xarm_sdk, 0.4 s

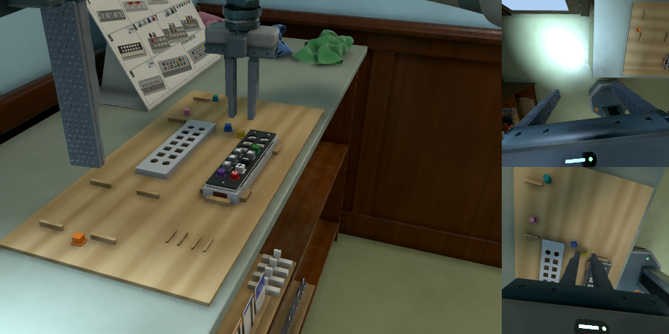R 546 -401 62, 0 0 -100, -100 7 0, 27. L 540 260 283, 0 0 -100, 0 -100 0, 128. Base. Camera 358 489 459, 16 -85 -50, -98 -19 1
right.set_servo_cartesian([546.3, -400.7, 62.1, 179.9, -0.1, -94.2])
right.set_gripper_position(179)
left.set_servo_cartesian([539.9, 259.7, 283.4, -179.9, 0.1, 0.0])
left.set_gripper_position(850)
base.move(0.0, 0.0, 0.0)

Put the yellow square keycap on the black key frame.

right.set_servo_cartesian([546.6, -399.0, 52.0, 179.9, -0.1, -94.2])
left.set_servo_cartesian([539.9, 259.6, 283.5, -180.0, 0.1, 0.0])
base.move(0.1, 0.1, 0.0)
